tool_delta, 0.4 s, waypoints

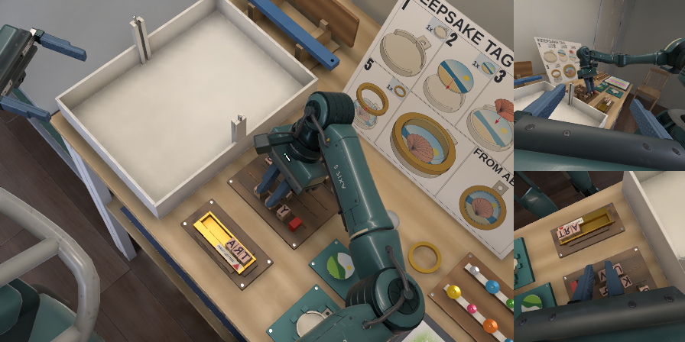R 41 1027 470, -41 87 -27, -53 0 85, 20. L -288 848 574, 94 7 -34, -34 1 -94, 110. Base. Camera 1092, 2 89 45, 100 -2 0

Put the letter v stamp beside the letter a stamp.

R487502496511492482500 L500500500 B500500500
